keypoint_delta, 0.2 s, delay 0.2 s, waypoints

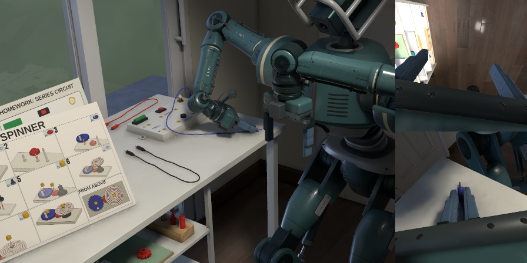R 133 820 1804, 83 55 10, 12 0 -99, 11. L 174 609 1243, 0 100 0, 63 0 -78, 110. Base. Camera 1615, -3 41 91, 100 6 0

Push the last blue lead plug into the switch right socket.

R499487505499504490496505511 L499499501501501500501501500 B499500500
